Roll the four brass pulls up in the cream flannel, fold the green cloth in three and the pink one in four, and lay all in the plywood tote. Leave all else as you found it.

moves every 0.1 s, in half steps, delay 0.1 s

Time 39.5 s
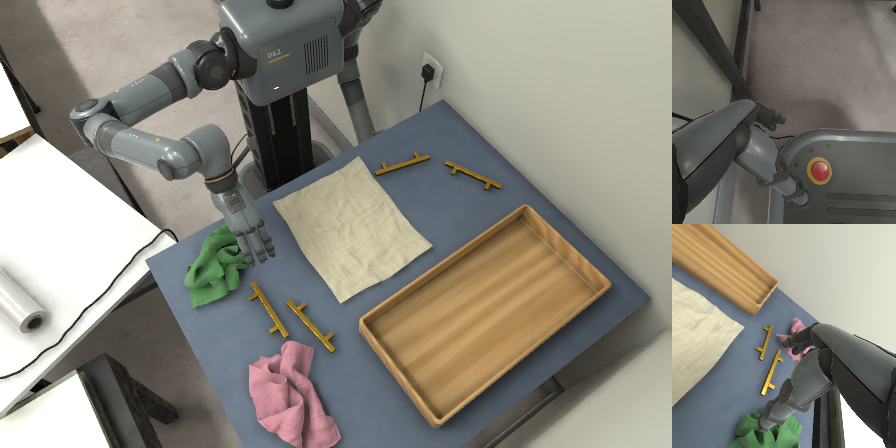C560 R451738385499600500551500414096t517487622i529606624m506607625r482607621e363717444 L520905522437577493431449552096t517513622i529394623m506393625r482393621e500785581

hold
B500500504
B500500513
B499500527
R503500500 B499500541
B499500552
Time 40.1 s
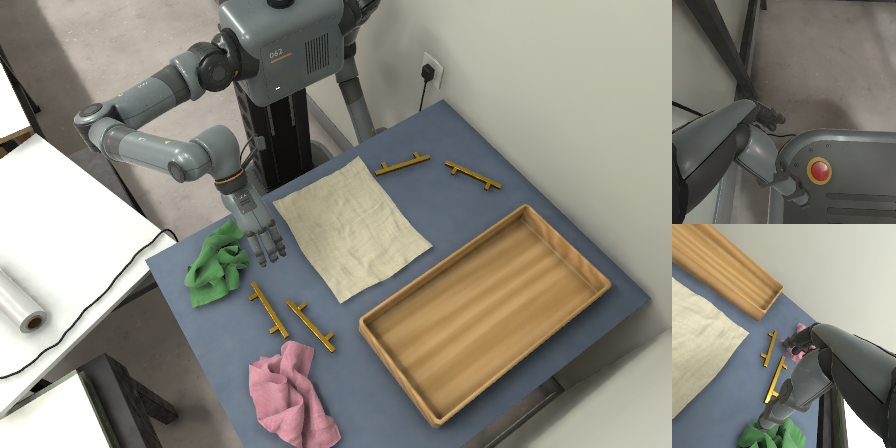C560 R462738385499600499557500418096t517487622i529606624m506607625r482607621e370717438 L520905527438577488428449547096t517513622i529394623m506393625r482393621e496785584

R503500500 B498500560
R503500500 L500500503 B498500567
B498500572
B498500574
B498500575
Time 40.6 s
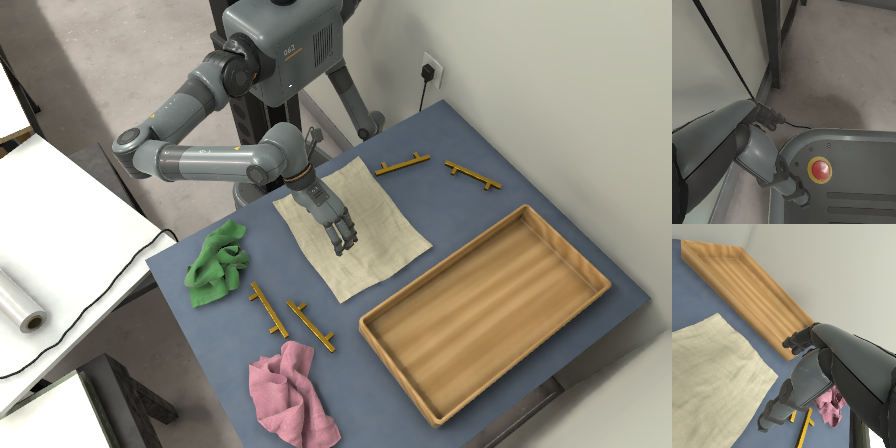C560 R500738392499600499576500435096t517487622i529606624m506607625r482607621e397717420 L520905545443577473418449527096t517513622i529394623m506393625r482393621e482785594

B498500574
B498500567
B498500560
B498500551
B499500541
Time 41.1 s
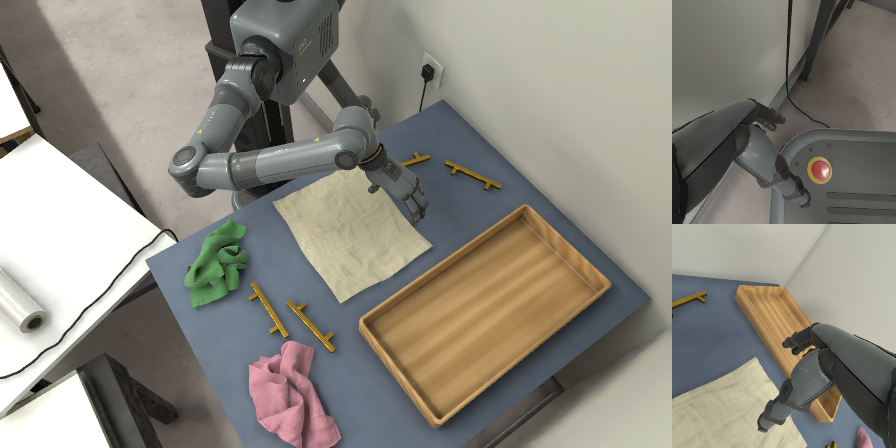C560 R531738407499600499589500454096t517487622i529606623m506607625r482607621e423717411 L516905560450577460414449508096t517513622i529394623m506393625r482393621e469785599

L501500499 B499500529
R499500499 B500500515
R496500499 B497500504
B487500499
B472500499
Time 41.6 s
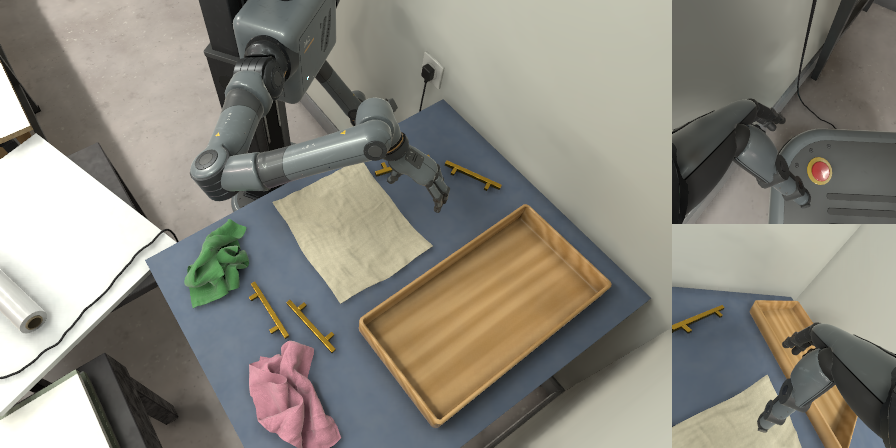C560 R539739413499600499592501461096t517487622i529606623m506607625r482607621e432716409 L512905565453577457414449501096t517513622i529394623m506393625r482393621e461785601

L497498500 B459500500
B449500501
R496496502 B444500502
B444500502
B447500502
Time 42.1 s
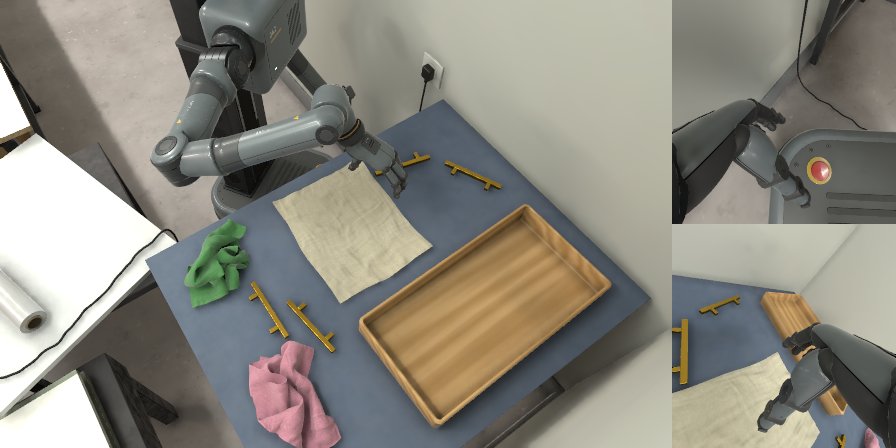C560 R513738425500600499592500461096t517487622i529606623m506607625r482607621e407717420 L486905576454577457414449501096t517513622i529394623m506393625r482393621e436785612

B456500502
B468500501
B483500501
B495500497
B500500487
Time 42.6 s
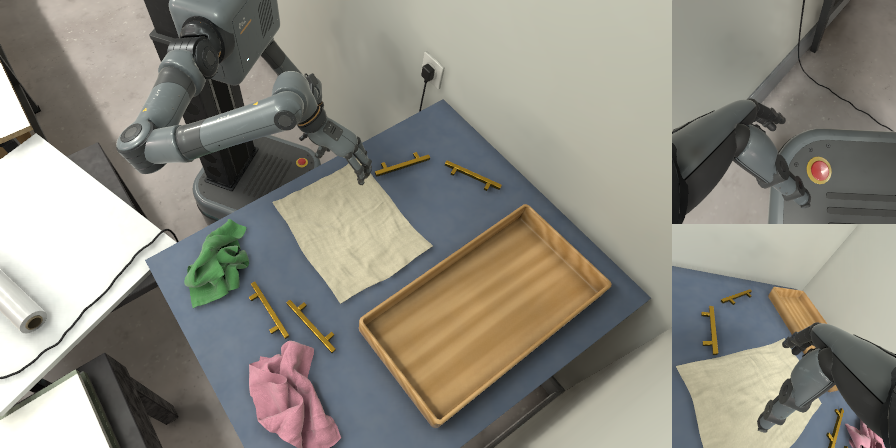C560 R499738431500600499592500461096t517487622i529606623m506607625r482607621e394717426 L472905582454577457414449501096t517513622i529394623m506393625r482393621e422785617

B501500473
R496498499 B500500459
B498500447
R496500499 B498500438
L501500499 B498500432
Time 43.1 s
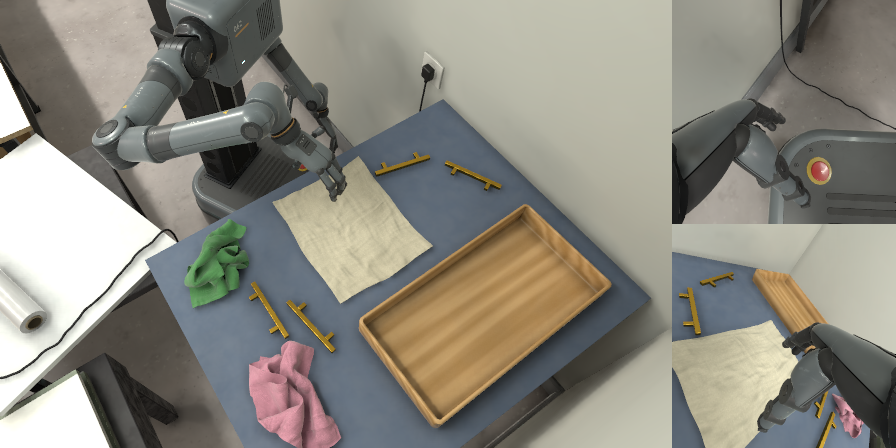C560 R478738418499600499585500447096t517487622i529606623m506607625r482607621e372717431 L476905572447577465415449515096t517513622i529394623m506393625r482393621e431785615

B498500429
R500500500 B498500427
B498500427
B498500429
B498500435
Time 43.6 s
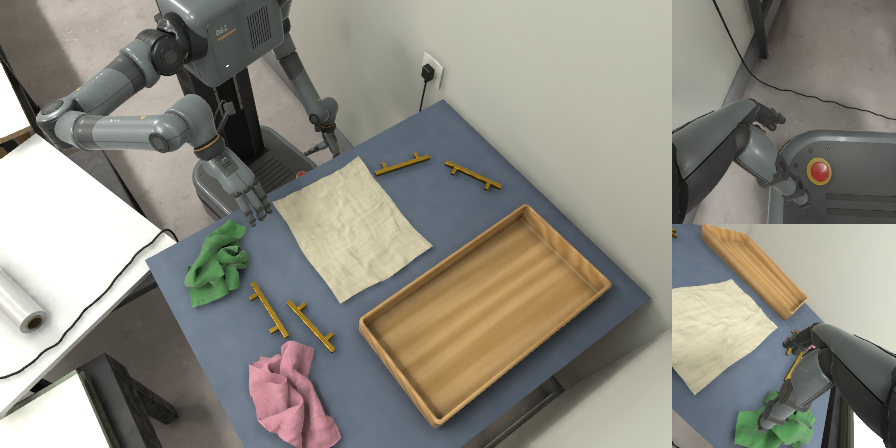C560 R437738407499600499567500426096t517487622i529606623m506607625r482607621e339717448 L477905555440577480422449537096t517513622i529394623m506393625r482393621e446785609

B499500443
B499500454
R503500500 B499500466
R503500500 L499500501 B499500480
B500500492
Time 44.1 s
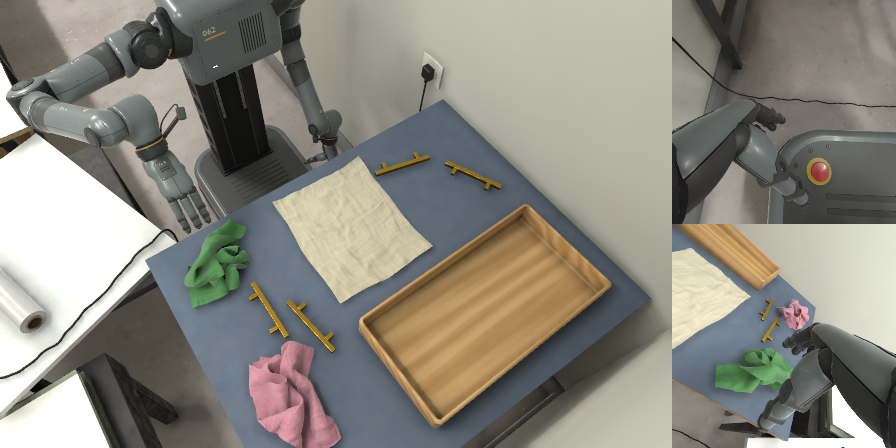C560 R412738405499600499554500416096t517487622i529606623m506607625r482607621e322717461 L476905545437577490429449549096t517513622i529394623m506393625r482393621e454785603

R504500501 L501500501
hold
hold
hold
hold
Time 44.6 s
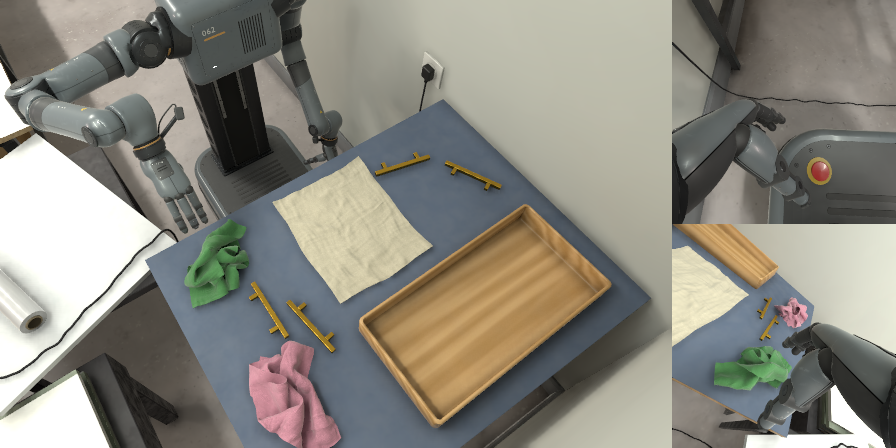C560 R412738405499600499554500416096t517487622i529606623m506607625r482607621e322716461 L476905545437577490430449549096t517513622i529394623m506393625r482393621e454785603

R500494500 L500494500
R500484500e500484500 L500484500e500484500
R500472500e500470500 L500472500e503470497
R500462500e500460500 L500464500e503460497
R501456501e500458500 L499456501e497458503
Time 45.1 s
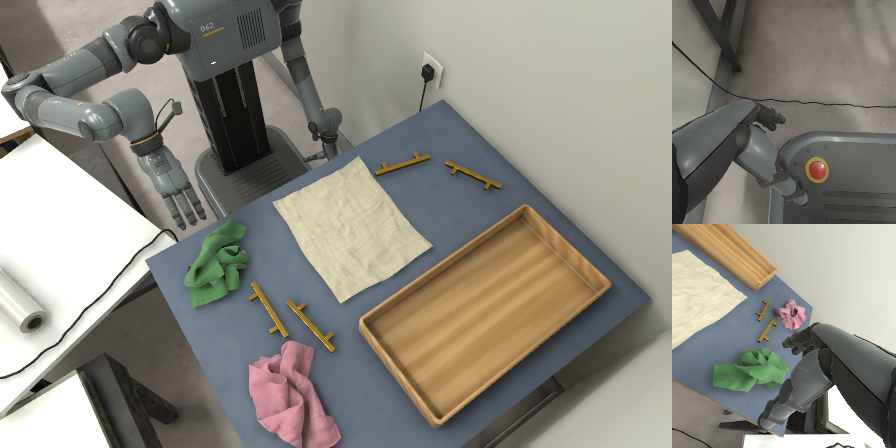C560 R412732405499600499554500416096t517487622i529606623m506607625r482607621e322711461 L476899545437577490429449549096t517513622i529394623m506393625r482393621e454779603

R500450500e501456499 L500450500e493456507
R500454500e501458499 L500452500e496458504
R500458500e500460500 L501458499e500460500
R500460500e500460500 L500462500e501460499
R500460500e500460500 L500460500e500460500
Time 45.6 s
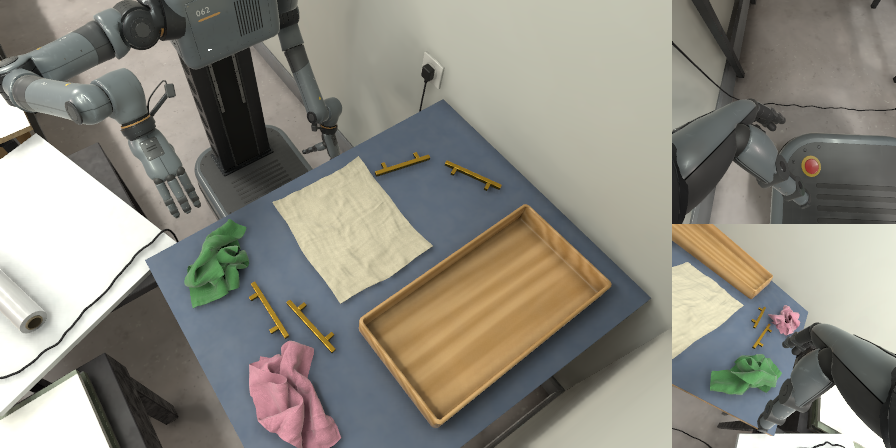C560 R412720405499600499554500416096t517487622i529606623m506607625r482607621e323699461 L476886545437577490430449549096t517513622i529394623m506393625r482393621e453767604

R501462501e500462500 L500460500e501460499
R500460500e500460500 L500460500e501460499
R500458500e500458500 L500460500e500460500
R500458500e500460500 L500460500e500460500
R500460500e500460500 L500460500e500460500
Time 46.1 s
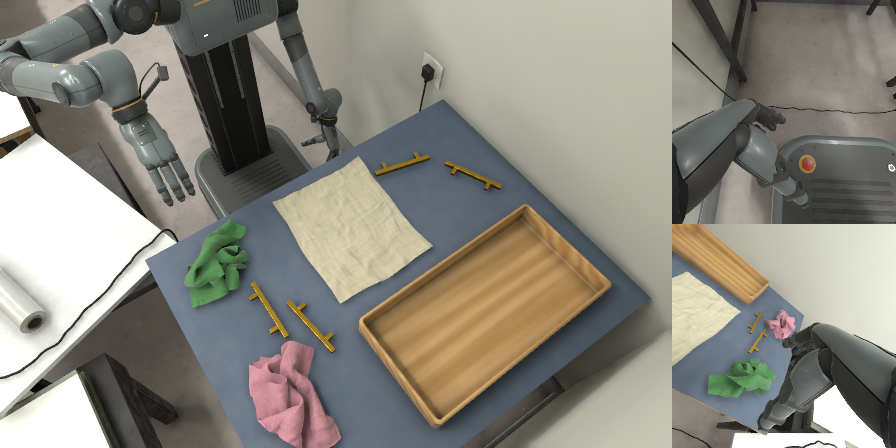C560 R412708405499600500554500416096t517487622i529606623m506607625r482607621e323688461 L476875545437577490430449549096t517513622i529394623m506393625r482393621e453756604

R500462500e499460501 L500460500e500460500
R500460500e500460500 L500460500e500460500
R500462500e500462500 L500462500e501462499
R500462500e500462500 L500462500e501462499
R501462501e500460500 L500462500e501460499
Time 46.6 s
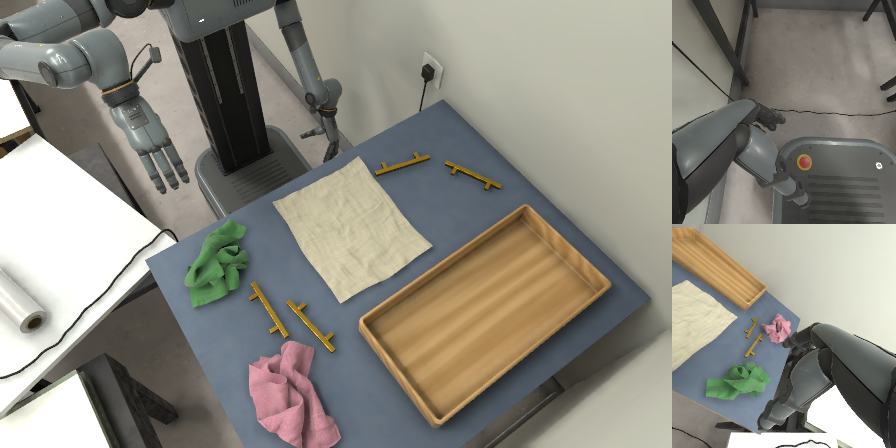C560 R412698405499600499554500416096t517487622i529606623m506607625r482607621e323677461 L476864545437577490430449549096t517513622i529394623m506393625r482393621e453745604

R501462501e499460501 L500464500e503460497
R499470501e497464503 L500470500e507464493
R500480500e499476501 L500480500e507476495
hold
hold
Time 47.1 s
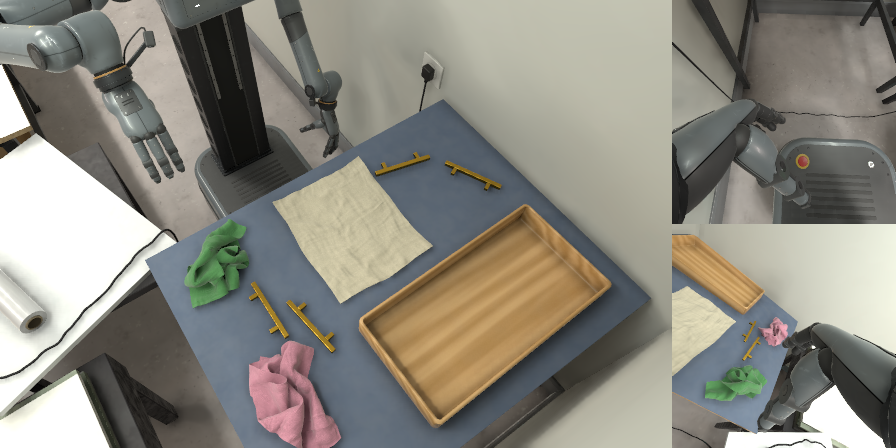C560 R412691405499600500554500416096t517487622i529606623m506607625r482607621e322669461 L476858545437577490430449549096t517513622i529394623m506393625r482393621e454737603

hold
hold
hold
L509488490500504497500t500498501i500501501m500501500r500501500e505498507
L520474475498508493500t500492502i500504501m500502500r500504500e512496513
L529460461498512487500t500499500i500501500m500501500e521494519
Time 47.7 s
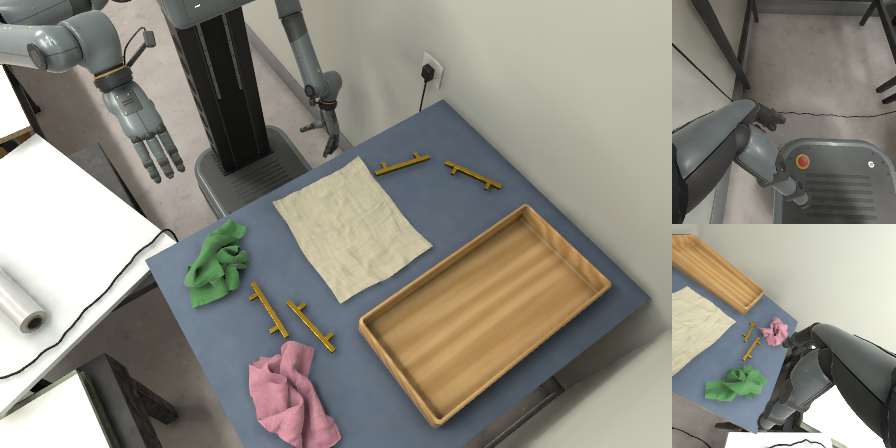C560 R412691405499600499554500416096t517487622i529606623m506607625r482607621e322669461 L477857544438578491430450550096t517512622i529394624m506393625r482393621e454737604

L536450454498514485500t500489502i499507502m500507500r500505500e527492521
L535444451495516485500t500499500i500503501m500502500r500502500e521494516
L536442454495516485500t500497500i499505500m500505500r500505500e510496509
L534442455496516483500t500499500i500500499m500501500e506498508
L533440457496516483500t500490502i500504501m500503501r500505500
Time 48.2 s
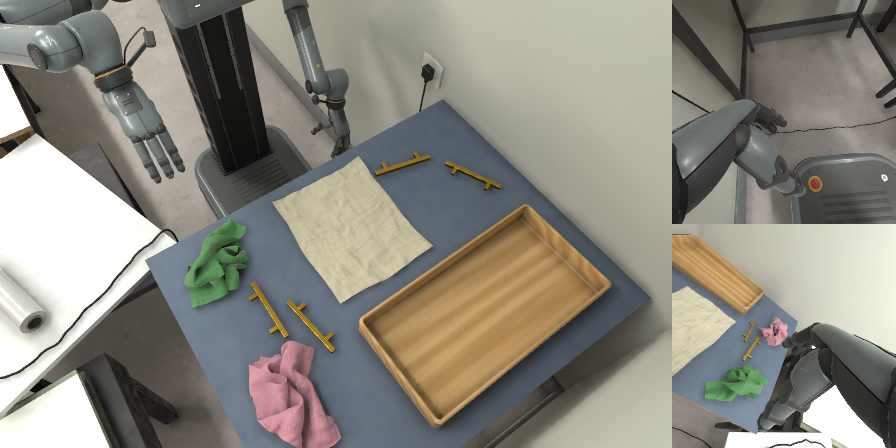C560 R412691405499600499554500416096t517487622i529606623m506607625r482607621e322669461 L487842531450586497431462562088t517505624i528402625m506399625r483400621e459736608

L532438461496516483500t500497500i500503500m500504500r500503500
L531438466496516483500t500497500i500505500m500505500r500505500
L528436469496516483500
L525434472495516485500t500498500i500503500m500505500r500505500
L524432473496516486500i500504500m500505500r500505500
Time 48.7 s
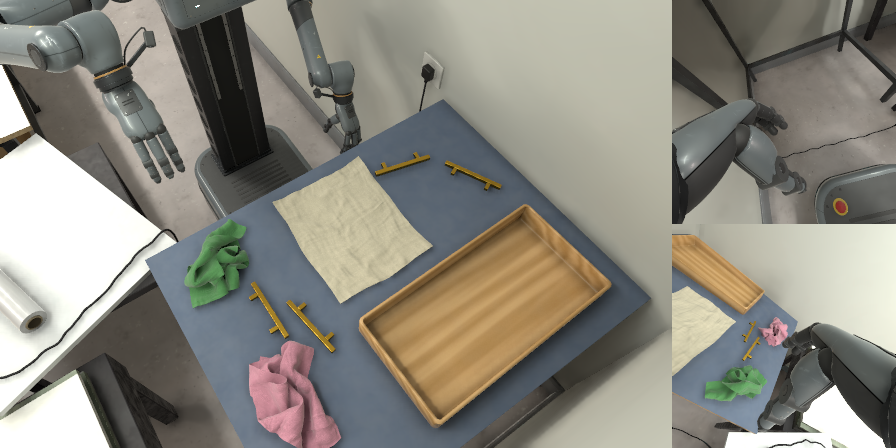C560 R412691405499600499554500416096t517487622i529606623m506607625r482607621e322669461 L496824521465594501437475574077t517499624i528407625m506404625r483407621e463734611

L524432476498516485500i500504500m500505500r500505500
L521430479498516485500t500498500i500504500m500505500r500505500
L522426482495516485500t499495499i500504500m500505500r500505500
L520424483495514485500t499491499i500504500m500505500r500505500
L519422485498514485500t500491500i499506500m500505500r500505500
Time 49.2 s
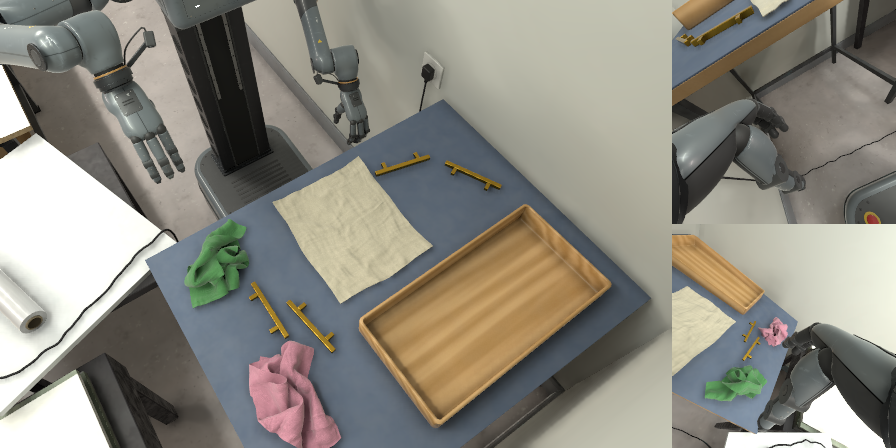C560 R412691405499600499554500416096t517487622i529606623m506607625r482607621e322669461 L503805515479598502446487583066t517495624i527413625m506412625r484415621e468732615

L519424485498516485500t500496500m500505500r500505500
L519424482496516486500t500496500i500504500m500505500r500505500
R500500500 L516424482497514489500t500497500i500505500m500505500r500505500
L516424482498510490500t500497500i500505500m500505500r500505500
L516426482499508492500t500496500i500505500m500505500
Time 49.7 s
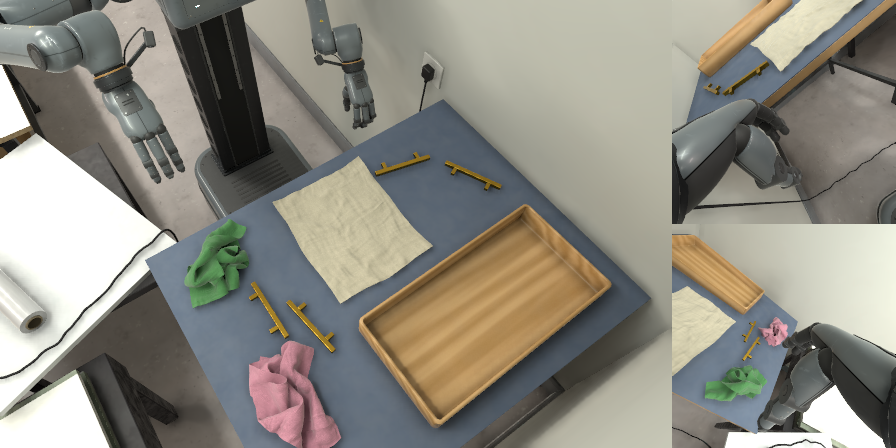C560 R412691405499600499554500416096t517487622i529606623m506607625r482607621e322669461 L508783511493600501457496590050t517486624i527420625m506420625r485422621e476730617

L516426482498506493500t500496500i499505500m500505500r500503500
L515432484498506493500t500496500m500504500
L510438485498506496500t500496500i500503500m500503500r500502500
L508450488500504497500t500494499i500504499m500502499
L505466491500502497500t500499500i500501500m500501500
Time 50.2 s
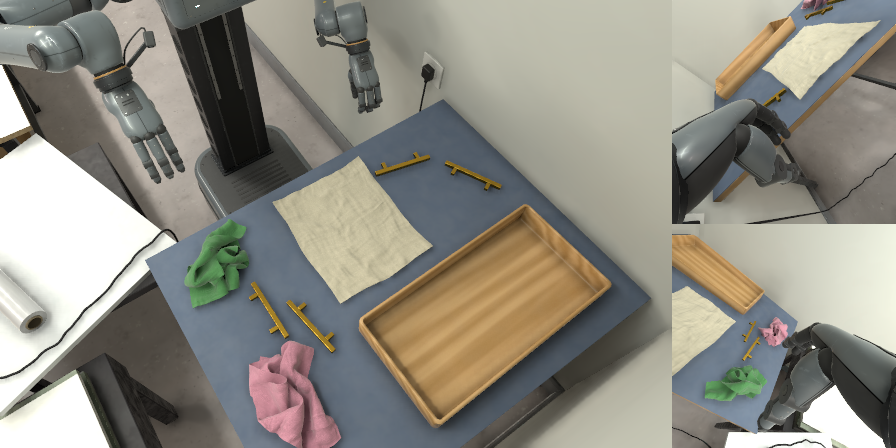C560 R412691405499600499554500416096t517487622i529606623m506607625r482607621e322669461 L512764506499600500463500593038t517481624i526426625m506426625r485426621e485730614

L504484496t500496500i500503500m500502500
L501494499t500501500i500499500m500500501
hold
Lm500499500
B501500500
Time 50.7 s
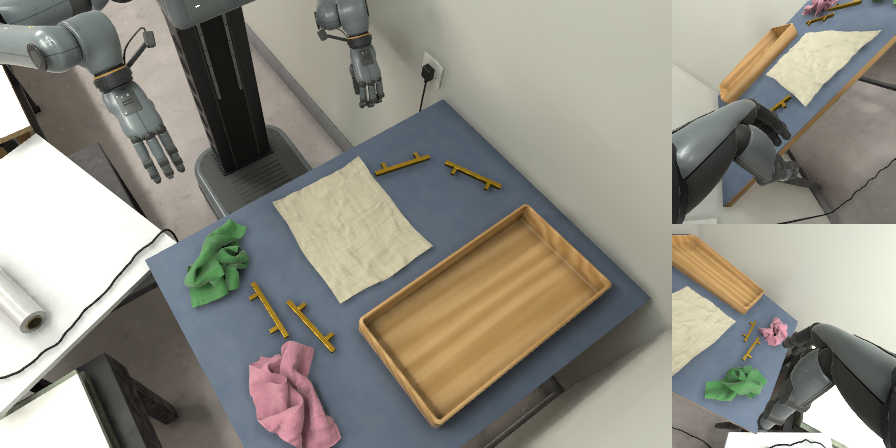C560 R412691405499600499554500416096t517487622i529606623m506607625r482607621e322669461 L513761505500600500463500593035t517479623i526427624m506427625r485427621e486730613

B507500500
B519500500
B532500500
B544500500
B552500500
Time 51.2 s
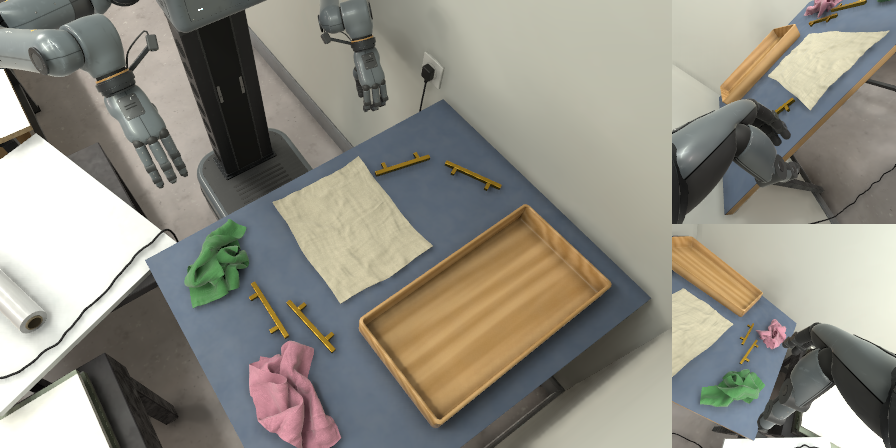C560 R416690400500600499554499416096t517487622i529606623m506607625r482607621e326669454 L517760499500600500463501593036t517480623i526427624m506427625r485427621e490730607

B558500500
B561500500
B559500500
B555500500
B549500500
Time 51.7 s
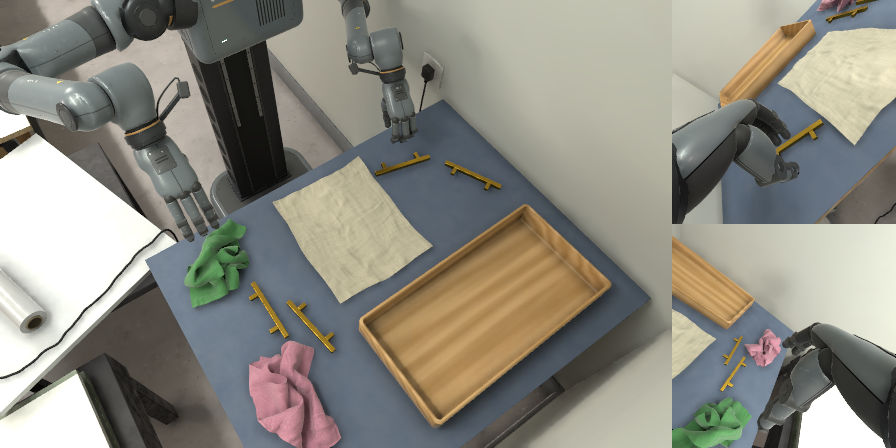C560 R435691369499600500554500416096t517487622i529606623m506607625r482607621e347669423 L536761469500600500463500593036t517480623i526427624m506427625r485427621e510730575

B539500500
B526500500
B513500500
hold
hold
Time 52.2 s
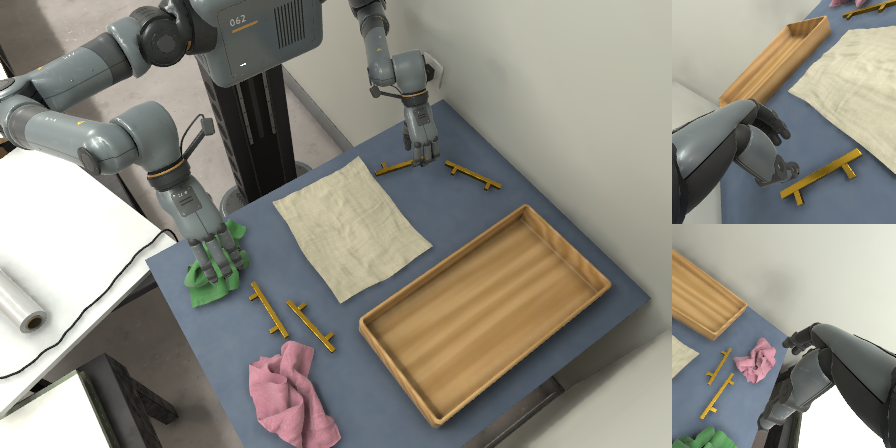C560 R444691355499600500554500416096t517487622i529606623m506607625r482607621e354669412 L545761456500600501463499593036t517480623i526427624m506427625r485427621e517730564

hold
hold
hold
hold
hold
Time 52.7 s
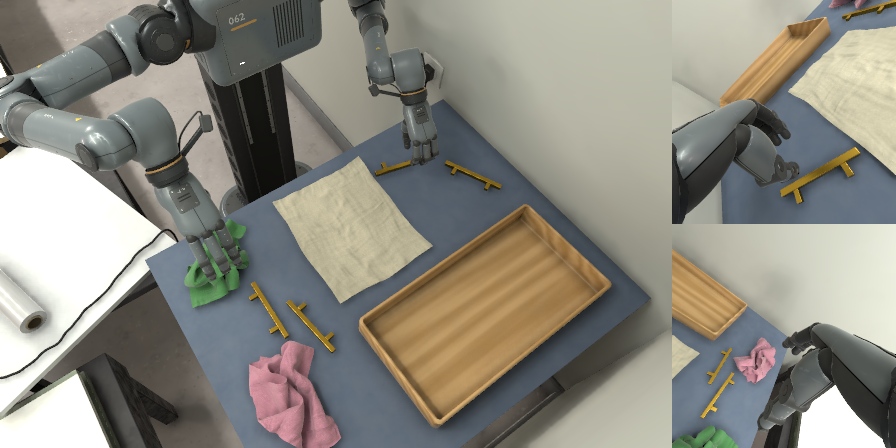C560 R444691356499600500554500416096t517487622i529606623m506607625r482607621e354669412 L544761456500600500463500593036t517480623i526427624m506427625r485427621e517730565

hold
R501500501
R506502502503500497500
R510504506507500493500
R516504512512500489500e501502499
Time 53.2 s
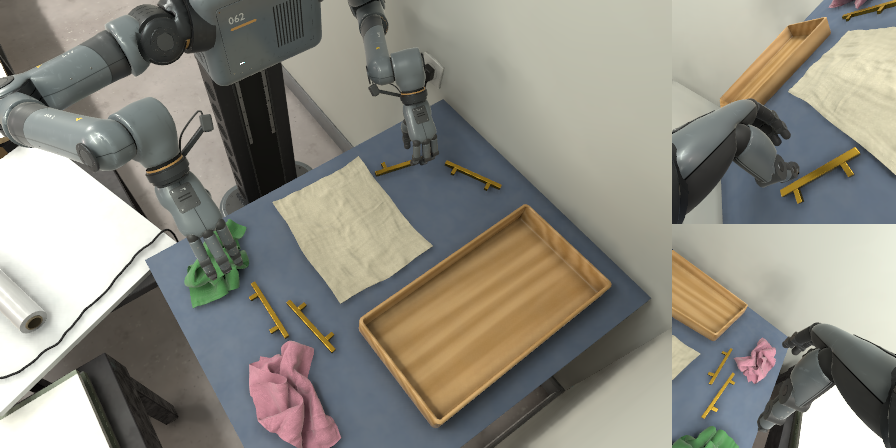C560 R444691357501600501554500416096t517487622i529606623m506607625r482607621e354670412 L544761456500600500463500593036t517480623i526427624m506427625r485427621e517730565

R524504518516502485500e503502497
R531504525521502479500e501510499
R539504529525502474500e502512494
R544500531531504471500e505512494
R547496534538506467500e504514496
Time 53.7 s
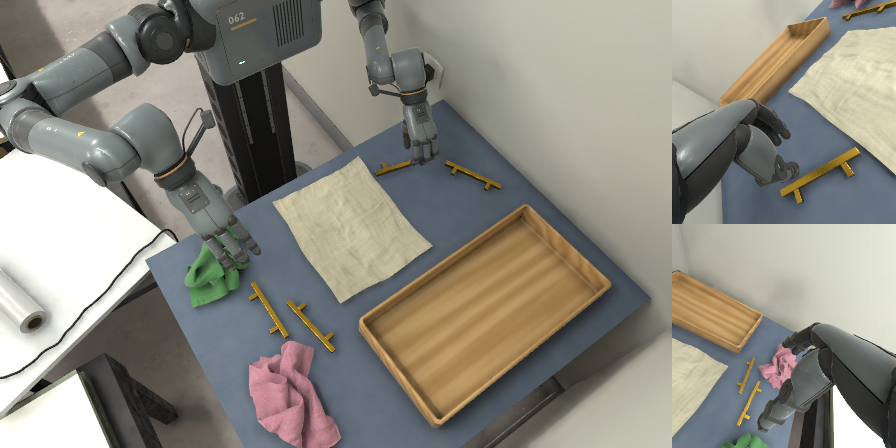C560 R453692364520596520553507415096t517487622i529606623m506607625r482607621e355672411 L544761456500600500463500593036t517480623i526427624m506427625r485427621e517730565

R549488535543508463500e504514496
R552480535549510463500e505520494
R552472532553514461500e511520491
R551466527561516458500e508520494
R549460517567516458500e508522494
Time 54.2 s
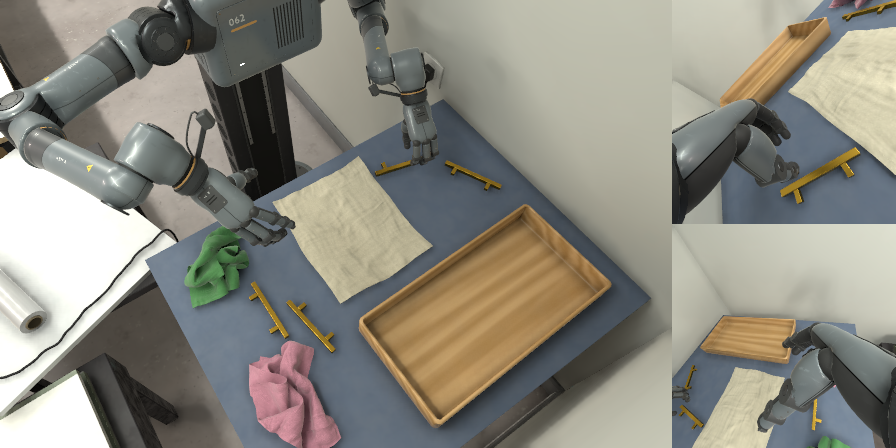C560 R469686375553565554550528418096t517487622i529606623m506607625r482607621e357677409 L544761456500600500463500593036t517480623i526427624m506427625r485427621e517730565

R546452506574520459500e514528491
R541448491581522460500e512526492
R534450474586522461500e516528491
R529456456591524463500e515528492
R523466438599526467500e514524494
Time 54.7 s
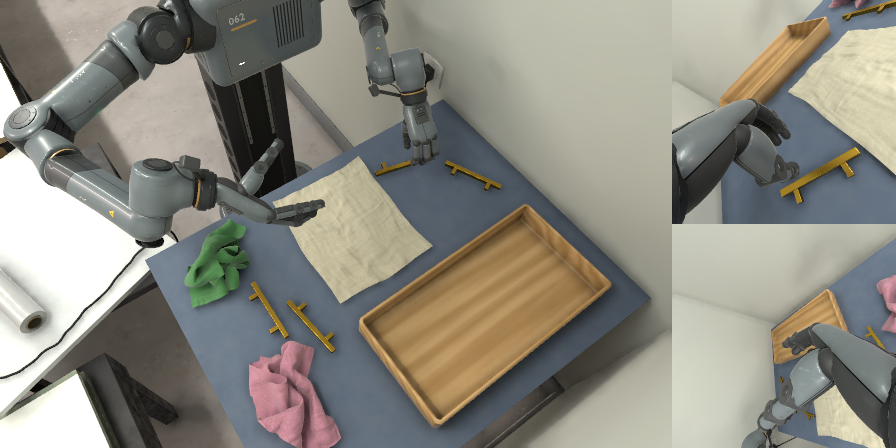C560 R481670372577491563553563443096t517487622i529606623m506607625r482607621e361684406 L544761456500600500463500593036t517480623i526427624m506427625r485427621e517730565

R518482420604526470500e518528492
R514502408606524471500e519530493
R511530397612524474500e519528493
R508558392616524477500e518526495
R506588393619524480500e521528495
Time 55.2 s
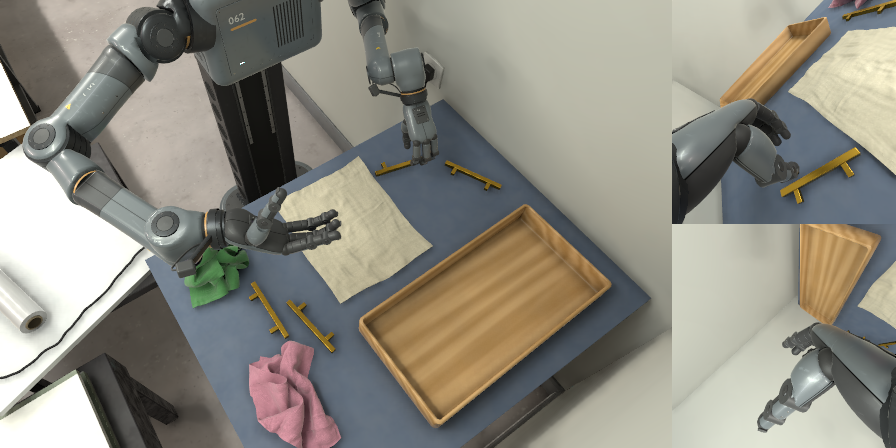C560 R485669345575433499567574506096t517487622i529606623m506607625r482607621e367691404 L544761456500600500463500593036t517480623i526427624m506427625r485427621e517730565

R506616403621522484500e524528494
R508642419621520487500e524526494
R509666439623522488500e524524494
R509686463623522491500e525524496
R508692485619522496500e527520494
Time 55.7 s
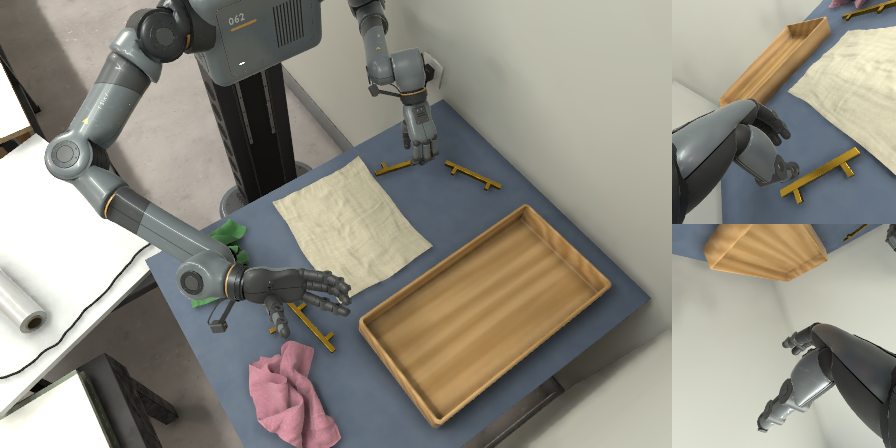C560 R487709320558475422582524553096t517487622i529606623m506607625r482607621e374698402 L544761456500600500463500593036t517480623i526427624m506427625r485427621e517730565

R503692500614526505500e531520493
R496672504600528517500e533514490
R489630501577524528500e536508487
R484586494555518535500e536498484
R486554504543506536500e534492482
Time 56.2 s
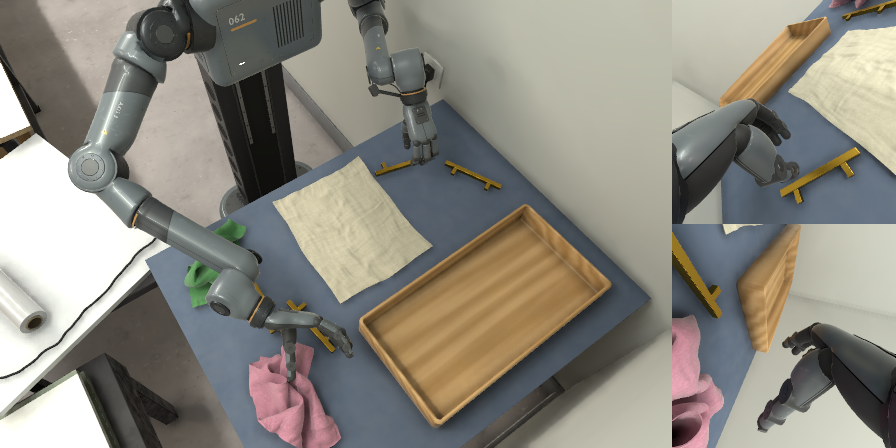C560 R485756319533556424593492535096t517487622i529606623m506607625r482607621e383701399 L544761456500600500463500593036t517480623i526427624m506427625r485427621e517730565

R482538508538502536500e533492484
R486526519537496533500e532492485
R489518528537494528500e532492485
R491508535537490525500e530490487
R494500540534486522500e529490488
